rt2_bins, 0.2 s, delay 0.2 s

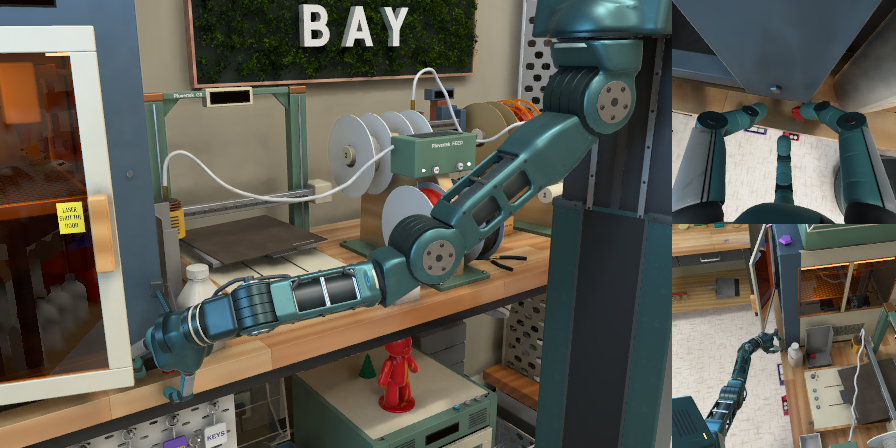R 615 -413 841, -2 -67 -74, -85 40 -34, 46, tips 0 -32 153, 27 15 153, -27 15 152. Camera 1033 418 1327, -67 -69 -27, -71 70 -2

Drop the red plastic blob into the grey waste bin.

0 128 129 128 128 128 128 176 128 128 128 128 128 128 128 128 128
